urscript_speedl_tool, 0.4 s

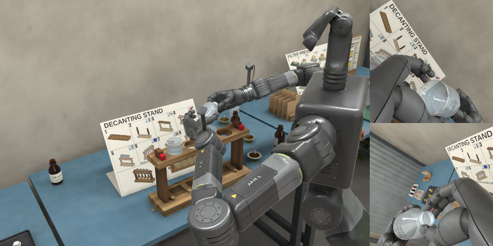R 85 553 1216, -44 0 -90, -88 17 44, 16, tips 15 30 124, 24 62 125, 6 60 125, -10 43 56, -22 42 51. L 42 549 1135, 45 2 89, 88 -17 -44, 72, tips 15 -3 125, 24 -90 125, 6 -90 126, -10 -40 66, -21 -39 60. Base. Camera 910, -2 45 89, 100 4 0

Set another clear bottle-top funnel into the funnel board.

speedl(in_tool([0.000, 0.000, 0.000, 0.00, 0.00, 0.00]), a=5) # right
rq_move(250) # right
set_thumb([0.000, 0.000, 0.000]) # right
set_index([0.000, 0.000, 0.000]) # right
set_middle([0.000, 0.000, 0.000]) # right
set_ring([0.000, 0.000, 0.000]) # right
set_little([0.000, 0.000, 0.000]) # right
speedl(in_tool([0.000, 0.000, 0.000, 0.00, 0.00, 0.00]), a=5) # left
rq_move(86) # left
set_thumb([0.000, -0.007, 0.000]) # left
set_index([0.000, 0.013, 0.000]) # left
set_middle([0.000, 0.013, 0.000]) # left
set_ring([0.000, 0.000, 0.000]) # left
set_little([0.000, 0.000, 0.000]) # left
set_base([0.000, 0.000, 0.000])
